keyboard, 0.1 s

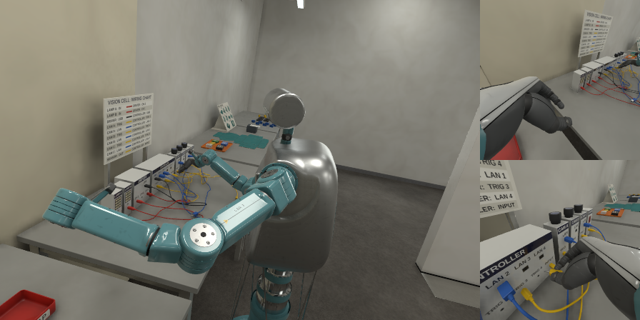R -252 603 1502, -69 72 -8, -11 1 99, 0, tips 15 38 123, 17 58 125, 7 45 63. L -321 462 698, 36 74 56, 84 0 -54, 12, tips 15 -28 125, 15 -66 125, 6 -43 74. Base. Camera 694, 5 31 95, 99 -14 0

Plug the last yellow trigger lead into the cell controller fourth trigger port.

R> a1 f6 s2 e4
